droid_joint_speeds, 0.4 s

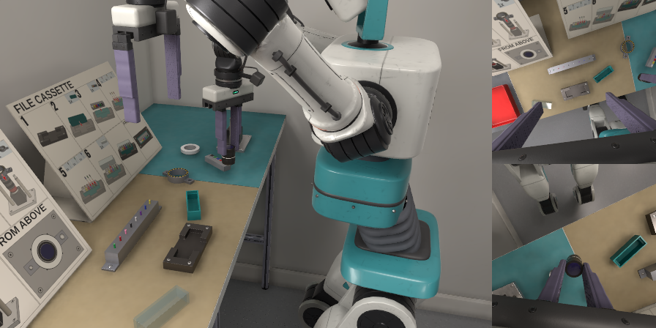R joints 101 19 -90 106 -80 90 112, 379 -23 966, 0 0 -100, 41 91 0, 34. L joints -29 134 56 96 130 -100 42, 399 268 1169, 0 0 -100, 0 -100 0, 128. Torso joints 341. Base. Camera 0 879 1404, 31 -84 -44, -94 -35 2

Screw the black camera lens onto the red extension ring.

[0.06, 0.40, 0.21, 0.02, 0.11, 0.29, -1.48, 1.00, 0.00, 0.00, 0.00, 0.00, 0.00, 0.00, 0.00, 0.00, 0.000, 0.000, 0.000, 0.000]
